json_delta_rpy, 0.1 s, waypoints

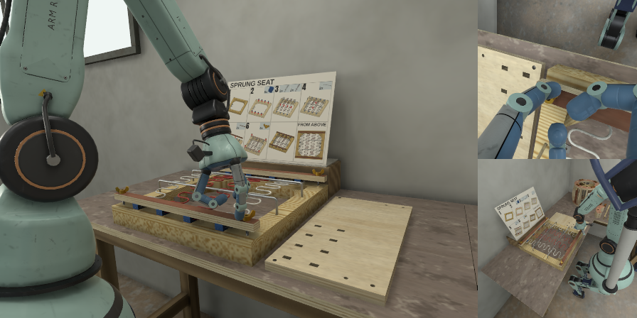R 205 -167 82, -13 -35 -93, 32 87 -38, 12, tips 0 -4 148, 17 10 109, -16 9 108. Base. Camera -234 -480 283, 81 56 -18, 56 -83 -4

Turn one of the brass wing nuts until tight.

{"arm": {"position": {"x": -4.1, "y": -2.9, "z": 2.0}, "rotation": {"roll": 0.3, "pitch": -0.1, "yaw": 0.1}, "grip": 0.17, "thumb": {"thumb_x": 0.0, "thumb_y": 27.0, "thumb_z": -19.9}, "index": {"index_x": 0.2, "index_y": 0.1, "index_z": -0.4}, "middle": {"middle_x": 0.0, "middle_y": 0.0, "middle_z": -0.1}}, "base": {"forward": 0.7, "left": 0.4, "turn_left": 0.0}}
